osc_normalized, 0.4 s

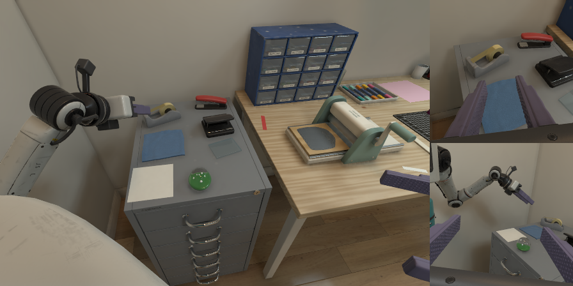R 396 -78 277, -21 98 -7, 98 21 -6, 128. L 439 527 189, 76 32 -56, 50 -84 20, 46. Camera 139 47 533, 61 42 -67, 57 -82 0

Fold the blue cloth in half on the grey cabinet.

[0.000, 0.000, 0.000, 0.000, 0.000, 0.000, -1.00, -0.069, 0.135, -0.478, 0.003, 0.359, 0.281, 0.28]
